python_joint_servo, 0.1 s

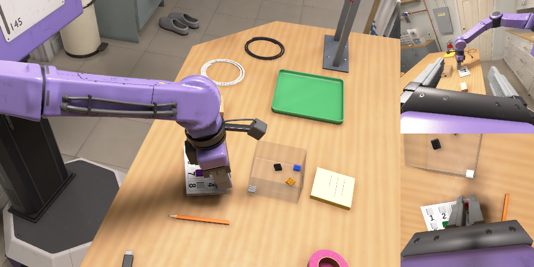R joints 103 28 60 76 85 65 0, 640 -141 885, 25 12 -96, 45 -89 0, 13. L joints 154 96 33 114 6 -69 102, 447 244 1146, 20 -98 -7, -93 -17 -32, 94. Torso joints 724. Camera 767 -594 1482, -26 65 -71, 92 39 2
right.servo_j([1.801, 0.489, 1.056, 1.330, 1.479, 1.140, -0.004])
right.gripper.move(0.013)
left.servo_j([2.687, 1.684, 0.571, 1.992, 0.111, -1.201, 1.788])
left.gripper.move(0.094)
torso.move(0.724)

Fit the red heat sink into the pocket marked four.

right.servo_j([1.799, 0.485, 1.056, 1.323, 1.486, 1.148, -0.022])
right.gripper.move(0.028)
left.servo_j([2.687, 1.685, 0.572, 1.992, 0.110, -1.201, 1.790])
